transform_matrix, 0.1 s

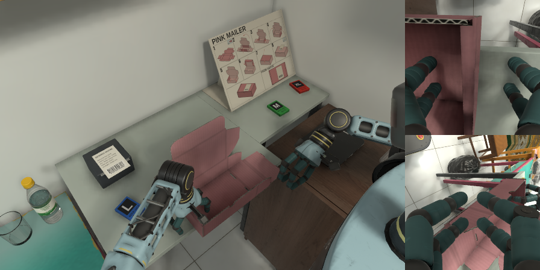R 299 -232 934, 10 76 -64, 25 61 75, 10, tips 19 -13 131, 19 13 131, -19 13 131, -19 -13 131. L 449 27 877, -1 -13 -99, 11 98 -13, 82, tips 19 49 131, 19 -49 131, -19 -49 131, -19 49 131. Base. Camera 135 288 1639, 49 -49 -72, -72 -70 -1
right matrix: -0.962 0.253 0.101 0.299 0.239 0.606 0.759 -0.232 0.131 0.754 -0.644 0.934; gripper: 0.010; thumb: 0.019 -0.013 0.131; index: 0.019 0.013 0.131; middle: -0.019 0.013 0.131; ring: -0.019 -0.013 0.131
left matrix: -0.993 0.115 -0.012 0.449 0.115 0.985 -0.129 0.027 -0.003 -0.130 -0.992 0.877; gripper: 0.082; thumb: 0.019 0.049 0.131; index: 0.019 -0.049 0.131; middle: -0.019 -0.049 0.131; ring: -0.019 0.049 0.131
base: 0.000 0.000 0.000

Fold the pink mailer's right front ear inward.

right matrix: -0.985 0.150 0.089 0.290 0.165 0.641 0.750 -0.230 0.055 0.753 -0.655 0.911; ring: -0.019 -0.013 0.132
left matrix: -0.993 0.116 0.007 0.452 0.116 0.993 0.025 0.015 -0.004 0.026 -1.000 0.878
